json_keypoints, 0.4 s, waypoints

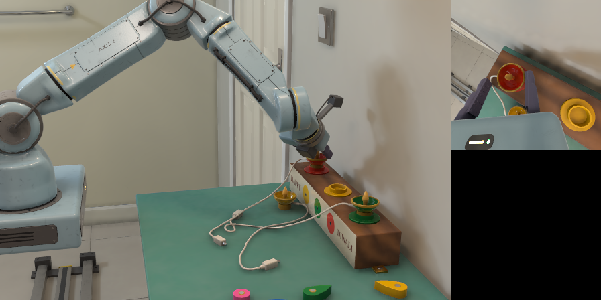R 725 -60 119, 58 47 -66, 63 -78 -1, 62. Camera 277 -1261 533, 17 94 -31, 98 -18 -1
{"arm": {"points": [655.4, -116.5, 198.4, 699.4, -28.0, 118.9, 750.6, -91.9, 118.3]}}

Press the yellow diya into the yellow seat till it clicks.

{"arm": {"points": [575.5, -138.9, 197.3, 633.2, -56.3, 118.9, 675.4, -132.3, 118.1]}}
